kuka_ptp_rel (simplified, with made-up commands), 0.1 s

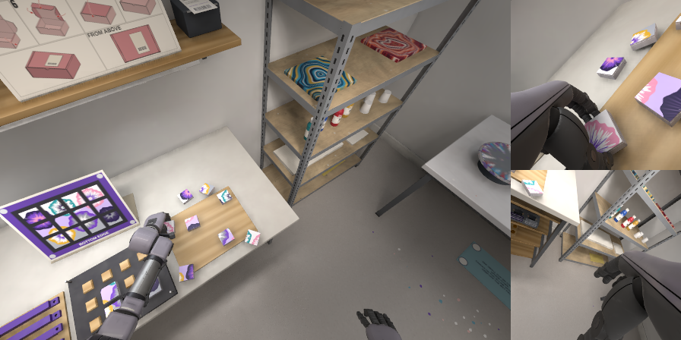R joints -50 14 133 0 -47 0, 213 -319 182, 0 -16 -99, 98 18 -3, 96, tips 15 -12 123, 26 105 124, 5 106 125, -16 106 122, -40 102 103. L joints -3 17 70 -4 -35 34, 427 450 31, 0 0 -100, -90 -44 0, 49, tips 15 -15 124, 23 -79 125, 5 -79 125, -11 -40 62, -27 -38 56. Torso joints 787. Base. Camera 228 14 956, 52 11 -85, 21 -98 0

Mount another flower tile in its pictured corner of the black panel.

L: PTP_REL {A1 -1.65, A2 0.91, A3 4.15, A4 0.41, A5 -2.75, A6 0.96}
L: GRIP(34.3)
L: SET_thumb({thumb_x -0.2, thumb_y 2.4, thumb_z 1.9})
L: SET_index({index_x 0.0, index_y -2.7, index_z 0.8})
L: SET_middle({middle_x 0.0, middle_y -3.7, middle_z 1.8})
L: SET_ring({ring_x 0.0, ring_y 0.0, ring_z -1.5})
